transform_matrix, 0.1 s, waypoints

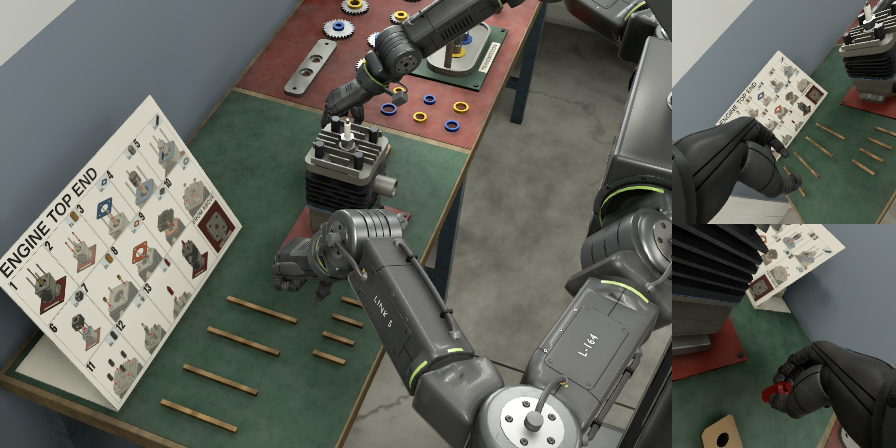R 605 -218 888, 1 0 -100, 87 50 1, 12, tips 13 26 104, 20 49 105, 5 52 105, -8 35 48, -18 34 43. L 453 287 1072, 0 0 -100, -96 26 0, 14, tips 13 -20 105, 13 -58 106, 5 -36 62, -8 -34 56, -18 -33 50. Base. Camera 150 930 1954, 26 -63 -73, -92 -38 1
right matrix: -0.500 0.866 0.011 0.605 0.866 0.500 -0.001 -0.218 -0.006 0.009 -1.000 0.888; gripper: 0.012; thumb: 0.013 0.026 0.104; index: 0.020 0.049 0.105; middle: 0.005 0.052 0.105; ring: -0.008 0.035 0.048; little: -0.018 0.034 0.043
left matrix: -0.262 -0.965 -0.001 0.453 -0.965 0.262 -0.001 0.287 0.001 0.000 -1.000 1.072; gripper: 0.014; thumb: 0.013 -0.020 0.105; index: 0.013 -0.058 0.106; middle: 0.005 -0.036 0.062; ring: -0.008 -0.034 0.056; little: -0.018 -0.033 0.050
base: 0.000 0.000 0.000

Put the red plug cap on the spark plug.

right matrix: -0.508 0.861 0.001 0.589 0.861 0.508 -0.004 -0.178 -0.004 -0.001 -1.000 0.962; gripper: 0.000; thumb: 0.014 0.044 0.099; index: 0.019 0.044 0.103; middle: 0.005 0.042 0.101; little: -0.017 0.034 0.044
left matrix: -0.277 -0.961 0.001 0.453 -0.961 0.277 0.001 0.288 -0.001 0.000 -1.000 1.072; thumb: 0.013 -0.021 0.105; index: 0.013 -0.059 0.106; ring: -0.008 -0.034 0.055; little: -0.017 -0.033 0.050
base: -0.001 0.000 0.000
